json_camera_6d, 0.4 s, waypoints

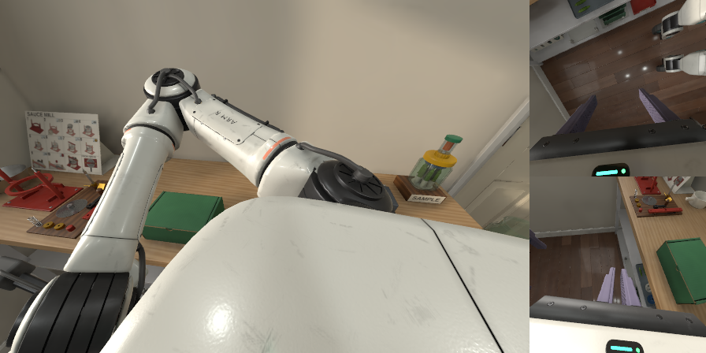R -314 236 326, -60 45 66, 40 -54 74, 14. L -406 374 189, -5 78 63, 94 25 -23, 100. Base. Head -75 38. Camera 558, 0 -79 -62
{"right": {"position": [-0.314, 0.236, 0.326], "rotation": [-0.692, -0.708, -0.142, 0.403, -0.542, 0.737], "gripper": 0.014}, "left": {"position": [-0.406, 0.374, 0.189], "rotation": [0.338, -0.578, 0.743, 0.940, 0.250, -0.232], "gripper": 0.100}, "base": [0.000, 0.000, 0.000], "head": [-1.308, 0.663]}

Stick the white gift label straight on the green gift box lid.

{"right": {"position": [-0.265, 0.190, 0.403], "rotation": [-0.928, -0.353, -0.122, 0.186, -0.720, 0.668], "gripper": 0.023}, "left": {"position": [-0.406, 0.374, 0.189], "rotation": [0.338, -0.578, 0.743, 0.940, 0.250, -0.232], "gripper": 0.100}, "base": [0.000, 0.000, 0.000], "head": [-1.306, 0.663]}
